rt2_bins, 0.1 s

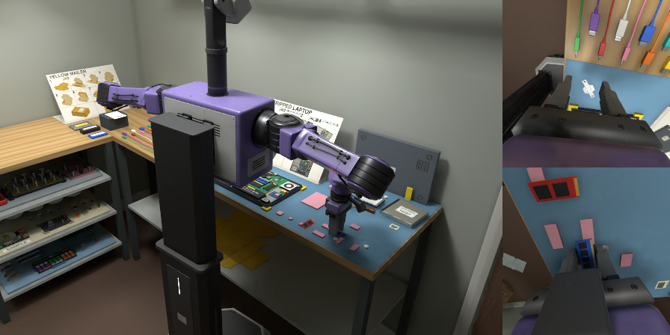R 256 -355 18, 0 0 -100, 100 -4 0, 38. L 291 380 83, -1 1 -100, 99 -10 -1, 52. Base. Camera -841 -836 840, 70 55 -45, 62 -78 1

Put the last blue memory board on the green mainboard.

0 128 128 128 128 128 128 152 128 128 128 128 128 128 113 128 128 128
